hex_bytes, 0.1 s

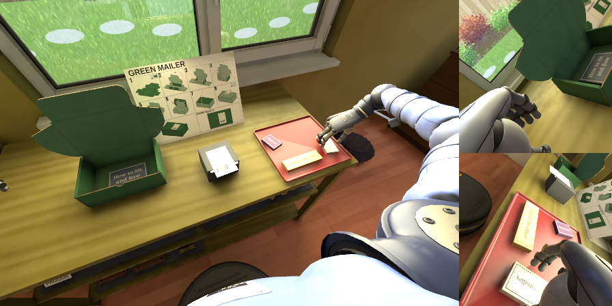R 408 549 492, -1 100 0, -99 -1 -15, 59, tips 15 10 125, 24 84 126, 6 84 125, -10 40 66, -21 39 60. L -601 433 196, 4 98 21, -16 21 -96, 40, tips 15 -19 125, 21 -74 126, 4 -74 126, -13 -75 121, -28 -76 110. Base. Head -20 52. Camera 588, 0 78 62, 100 0 0

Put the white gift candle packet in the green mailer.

7FF7FF849800800800618800800800800800800800800800800800800800800800800800800800800800945800800800800800800800800800800800800800800800800800800800800
